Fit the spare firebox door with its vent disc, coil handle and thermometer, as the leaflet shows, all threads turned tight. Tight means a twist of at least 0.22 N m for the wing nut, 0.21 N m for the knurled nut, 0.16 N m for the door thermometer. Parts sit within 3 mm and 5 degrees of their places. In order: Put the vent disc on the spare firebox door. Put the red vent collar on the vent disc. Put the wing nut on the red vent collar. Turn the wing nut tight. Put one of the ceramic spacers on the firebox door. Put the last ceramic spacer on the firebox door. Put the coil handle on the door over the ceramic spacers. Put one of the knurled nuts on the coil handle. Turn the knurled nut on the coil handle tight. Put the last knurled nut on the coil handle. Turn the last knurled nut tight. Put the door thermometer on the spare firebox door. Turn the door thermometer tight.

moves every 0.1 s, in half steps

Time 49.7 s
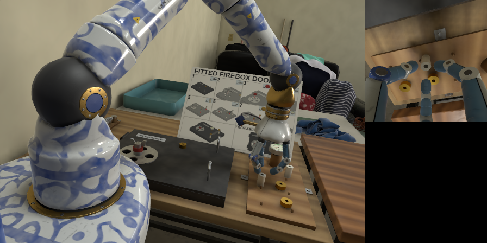C520 R561588410499600500585501552032t500476647i520512647m479512647e500473397

R500502500
hold
hold
hold
R498508499
R498518499
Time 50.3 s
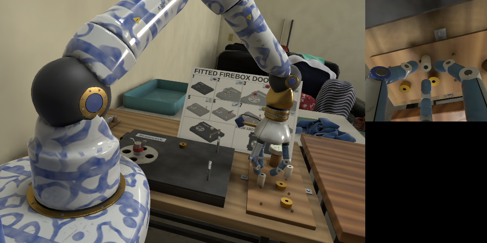C520 R561589410499600500585500552032t500476647i520512647m479512647e500474397

R498524499
R500522500
R500520500
R500520500
hold
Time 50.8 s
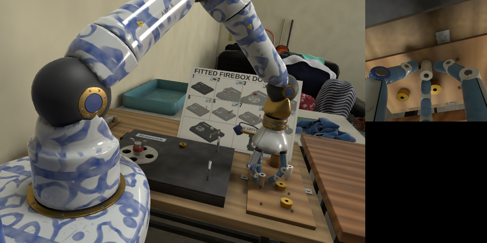C520 R561595410499600500585501552032t500476647i520512647m479512647e503477398

R500504500
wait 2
Rt500503500i497498500m502499500
Rt500505500i495497500m504498500
Rt500505500
Rt500505500i495497500m504497500
